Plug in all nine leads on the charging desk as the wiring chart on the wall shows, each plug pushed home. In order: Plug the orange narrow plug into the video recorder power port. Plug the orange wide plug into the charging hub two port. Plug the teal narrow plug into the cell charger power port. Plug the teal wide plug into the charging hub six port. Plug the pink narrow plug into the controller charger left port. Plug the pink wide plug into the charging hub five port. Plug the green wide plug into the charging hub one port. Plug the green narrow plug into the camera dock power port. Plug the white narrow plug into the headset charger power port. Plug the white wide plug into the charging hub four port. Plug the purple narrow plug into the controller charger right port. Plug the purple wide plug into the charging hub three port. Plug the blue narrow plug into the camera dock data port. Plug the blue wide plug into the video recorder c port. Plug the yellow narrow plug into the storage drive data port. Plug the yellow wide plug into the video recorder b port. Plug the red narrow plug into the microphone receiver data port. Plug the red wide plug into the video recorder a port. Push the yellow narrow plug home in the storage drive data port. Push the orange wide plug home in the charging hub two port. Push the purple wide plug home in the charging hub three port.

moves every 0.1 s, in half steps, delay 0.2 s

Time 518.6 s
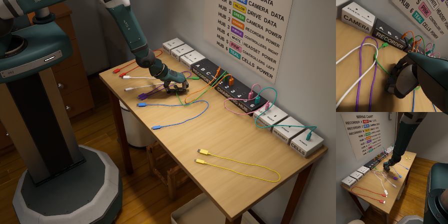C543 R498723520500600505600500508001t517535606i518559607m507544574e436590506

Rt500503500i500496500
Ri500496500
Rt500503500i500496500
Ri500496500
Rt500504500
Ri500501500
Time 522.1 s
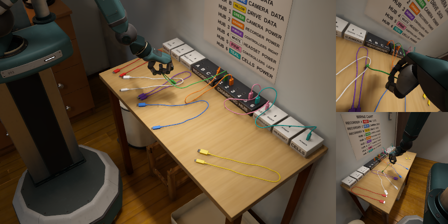C543 R484690511500600505600500503000t518539606i519552607m507545562e416557500

R488452491
R491458494
R493470496
R497486497
hold
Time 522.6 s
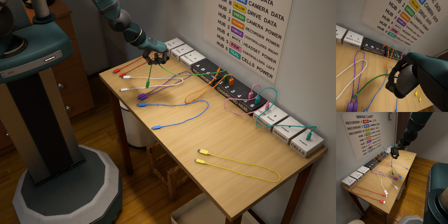C543 R481678509500600505600500502000t518539606i519552607m507545562e407549499

hold
hold
hold
hold
hold
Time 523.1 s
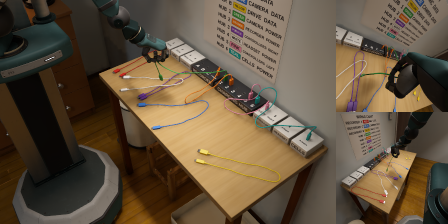C543 R481677509500600505600500502000t518539606i519552607m507545562e407549499

hold
hold
hold
hold
hold
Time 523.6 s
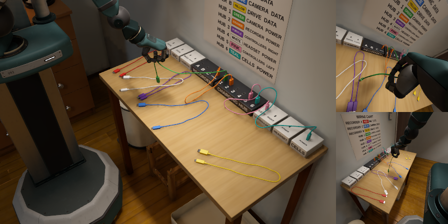C543 R481677509500600505600500502000t518539606i519552607m507545562e407549499

hold
hold
hold
hold
hold
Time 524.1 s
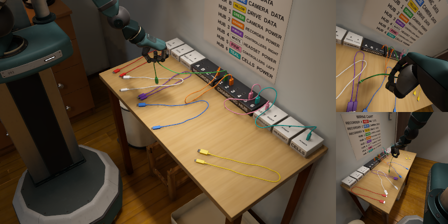C543 R481677509500600505600500502000t518539606i519552607m507545562e407549499

hold
hold
hold
hold
hold
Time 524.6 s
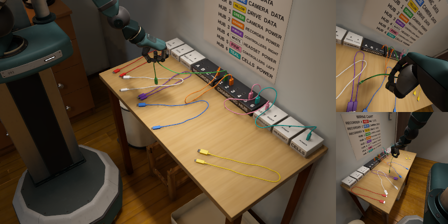C543 R481677509500600505600500502000t518539606i519552607m507545562e407549499

R515516497500502500500
R529534496
R538544494500502500500
R538544494
R536542494500502498500
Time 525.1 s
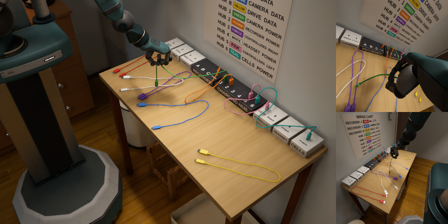C543 R486683509499600505600501501000t518539606i519552607m507545562e413554499

R536542494
R538542494500502500500
R536540494500502500500
R532538493
R528532494
